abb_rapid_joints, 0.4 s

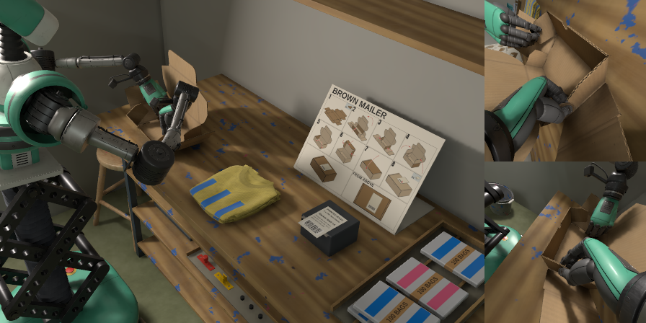R joints 56 42 -53 100 87 -78 -38, 448 -94 70, -11 -7 -99, 8 99 -8, 0, tips 15 39 123, 21 51 125, 4 50 124, -13 48 122, -28 49 109. L joints 55 42 -57 95 73 -63 -64, 537 118 30, 39 12 -91, 9 98 17, 0, tips 17 -40 123, 21 -53 125, 4 -49 124, -12 -48 120, -27 -49 110. Torso joints 246. Base. Camera -304 -1476 1060, 50 65 -58, 79 -61 0
T_ROB_R: MoveAbsJ [55.8,42.2,-53.3,100.0,86.7,-78.1,-38.0], vmax, fine, tool0;
T_ROB_R: g_MoveTo 0.0;
T_ROB_R: Set_thumb [15.3,38.6,123.5];
T_ROB_R: Set_index [21.1,50.7,125.3];
T_ROB_R: Set_middle [3.7,50.4,124.3];
T_ROB_R: Set_ring [-12.7,48.0,122.0];
T_ROB_R: Set_little [-28.0,49.5,109.4];
T_ROB_L: MoveAbsJ [55.0,42.3,-56.9,95.2,72.8,-62.6,-64.3], vmax, fine, tool0;
T_ROB_L: g_MoveTo 0.0;
T_ROB_L: Set_thumb [17.2,-40.2,123.5];
T_ROB_L: Set_index [21.1,-52.8,125.1];
T_ROB_L: Set_middle [4.4,-49.4,124.0];
T_ROB_L: Set_ring [-11.9,-47.7,119.6];
T_ROB_L: Set_little [-27.3,-49.0,109.5];
Set_torso [245.8];
Set_base [0.0,0.0,0.0];

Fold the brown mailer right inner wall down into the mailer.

T_ROB_R: MoveAbsJ [58.1,35.0,-54.6,83.6,88.8,-81.0,-44.3], vmax, fine, tool0;
T_ROB_R: Set_thumb [20.5,76.8,101.4];
T_ROB_R: Set_index [18.8,26.9,112.5];
T_ROB_R: Set_middle [4.9,41.9,119.0];
T_ROB_R: Set_ring [-11.6,41.1,118.5];
T_ROB_R: Set_little [-27.9,49.4,109.4];
T_ROB_L: MoveAbsJ [52.8,43.8,-57.0,97.4,70.1,-58.2,-65.7], vmax, fine, tool0;
T_ROB_L: Set_thumb [19.2,-78.2,101.5];
T_ROB_L: Set_index [19.4,-30.6,113.7];
T_ROB_L: Set_middle [5.4,-38.4,119.0];
T_ROB_L: Set_ring [-11.9,-45.7,118.6];
T_ROB_L: Set_little [-28.0,-49.7,109.5];
